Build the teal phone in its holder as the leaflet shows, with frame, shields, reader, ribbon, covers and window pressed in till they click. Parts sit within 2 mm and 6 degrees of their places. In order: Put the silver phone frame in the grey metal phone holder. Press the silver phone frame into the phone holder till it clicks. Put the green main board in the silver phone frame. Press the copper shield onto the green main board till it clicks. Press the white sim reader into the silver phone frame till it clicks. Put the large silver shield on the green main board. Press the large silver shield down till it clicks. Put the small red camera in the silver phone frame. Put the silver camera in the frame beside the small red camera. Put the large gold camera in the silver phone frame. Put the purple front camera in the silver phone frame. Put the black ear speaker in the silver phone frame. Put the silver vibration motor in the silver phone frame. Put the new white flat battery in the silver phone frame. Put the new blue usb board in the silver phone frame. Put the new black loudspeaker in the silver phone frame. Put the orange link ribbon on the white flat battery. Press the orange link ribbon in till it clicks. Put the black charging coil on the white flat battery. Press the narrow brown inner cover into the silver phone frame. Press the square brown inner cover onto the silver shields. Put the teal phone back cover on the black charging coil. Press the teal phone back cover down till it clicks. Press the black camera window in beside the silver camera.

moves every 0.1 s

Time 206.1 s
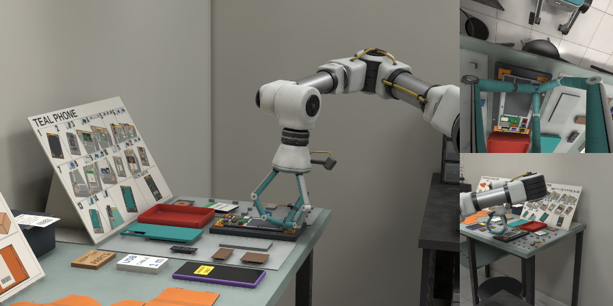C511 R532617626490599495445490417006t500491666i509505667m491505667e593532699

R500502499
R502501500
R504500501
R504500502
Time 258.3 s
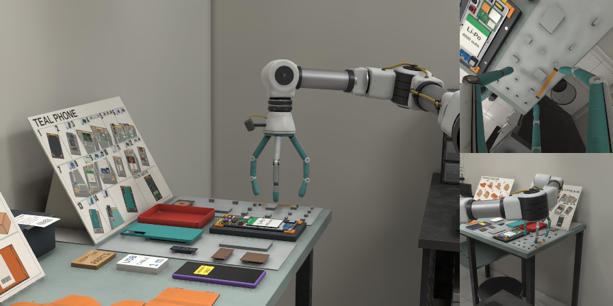C511 R533607682498599489515511598114t500436700i555532700m445532700e621543710

hold
R501500499
R501501499500499500500
R500505498
R500508498
R500511497
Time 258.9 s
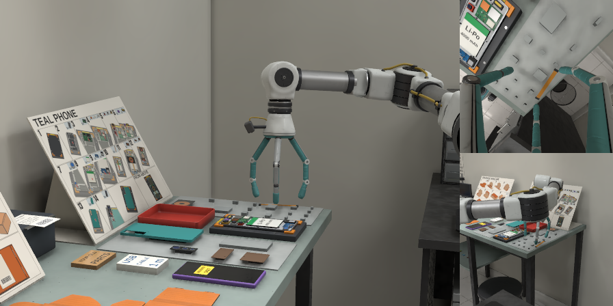C511 R533609682499599489514511598114t500436700i555532700m445532700e621544710

R501512497
R501510498
R501508498
hold
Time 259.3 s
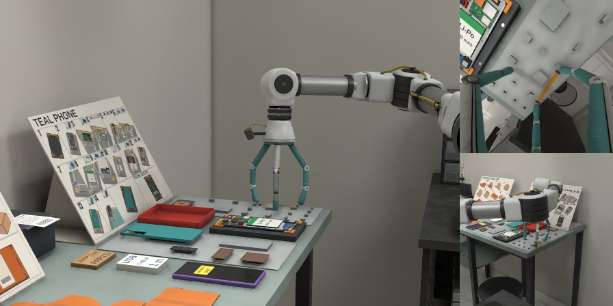C511 R533612681499599489514511598114t500436700i555532700m445532700e621545710

hold
hold
Rt500502500i498499500m502499500
Rt500504500i496498500m504498500
Rt500504500
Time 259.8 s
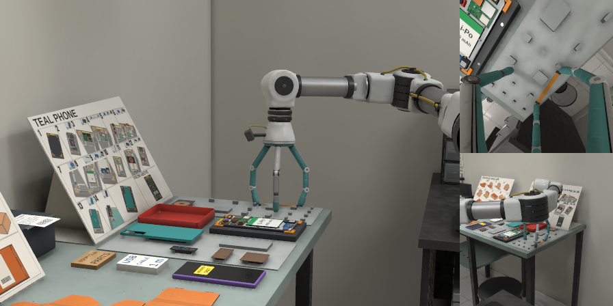C511 R533613681499599489514511598112t500438700i555532700m446531700e621545710

Rt500504500i496498500m504498500
Rt500504500i496497500m504498500
Rt500504500i496497500m504498500
Rt500503500i496497500m504498500
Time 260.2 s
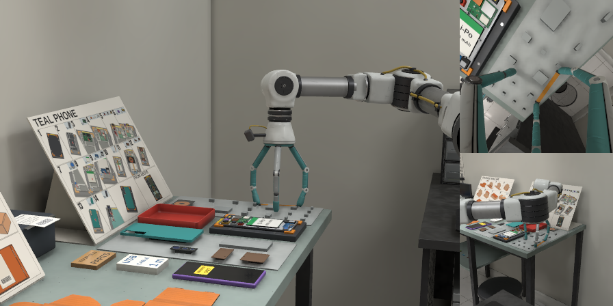C511 R533613681499599489514511598105t500443700i553531699m449529699e621545710

Ri495497500
hold
Ri499499500m501500500
Rt500505499i494496500m507496500
Rt500511499i487492500m513492499
Rt500515498i480488499m520488498
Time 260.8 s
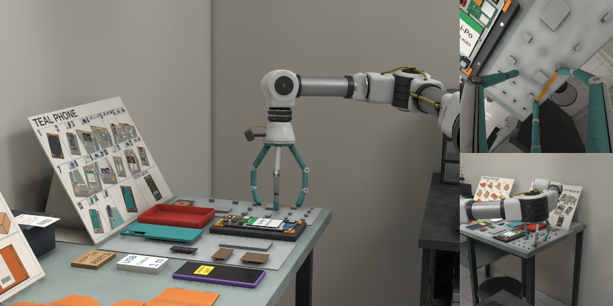C511 R533613681499599490514511598097t500450699i551529699m451526699e621545710

Rt500495500i496498500m502501500
Ri495499500m502505500
Rt500489501
Ri494498501m503504501
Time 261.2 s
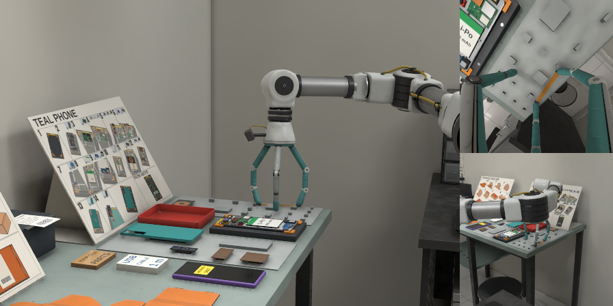C511 R533613681498599490514511598101t500445699i550529699m450528699e621545710

Ri494497501m504502501
R500495499m505502501
R500491499i494496500m506501500
R500485498i493496500m506500500
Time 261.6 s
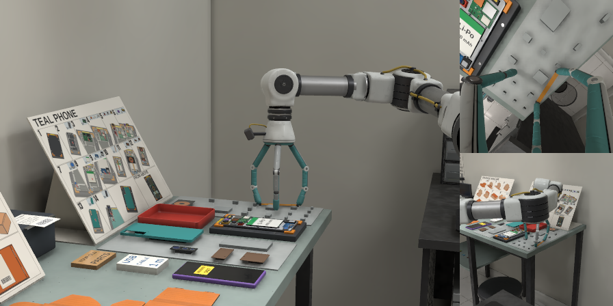C511 R533612681499599489514511598101t500445699i550528700m449531700e620545710

R500481494m507498500
R498481486500501501500m507497499
R496484475501502500500i492498499m508497499
R494489461501504500500m509497499e481491494
